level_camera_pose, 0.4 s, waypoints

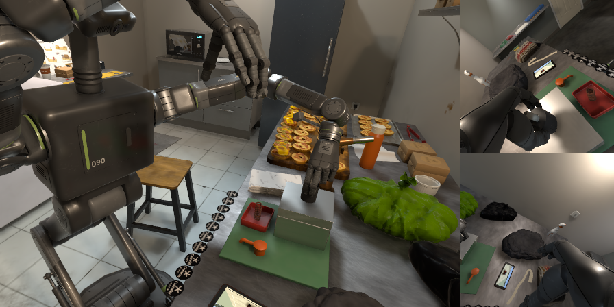R 9 105 465, 0 100 0, 78 0 -62, 96, tips 15 -12 123, 21 106 124, 4 106 125, -13 107 122, -28 104 102. L 265 436 664, 0 100 -1, 41 1 91, 42, tips 16 -17 125, 24 -74 125, 6 -74 126, -10 -43 56, -22 -42 51. Base. Camera 606, 3 46 89, 100 -7 0
R502526366500600500578500438096t500500500i500500500m500500500r500500500l500500500 L566609416500600499541501591042t500500500i500500500m500500500r500500500l500500500 B500500500

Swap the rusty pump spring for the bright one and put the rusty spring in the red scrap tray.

R502526367500600500578500438096 L566609416500600500483500598055t499505500i500493500m500492499r500501504l500501503
